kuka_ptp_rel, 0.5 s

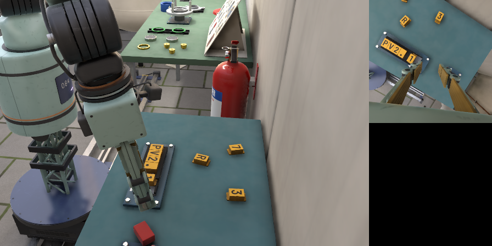R joints 52 47 89 14 43 94, 612 -657 81, 16 8 -98, 40 -92 -1, 60. Torso joints 157. Base. Camera 756 -1130 562, -10 83 -55, 99 12 0

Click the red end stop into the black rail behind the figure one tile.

PTP_REL {A1 -1.39, A2 4.73, A3 -10.76, A4 -12.42, A5 7.36, A6 -4.93}
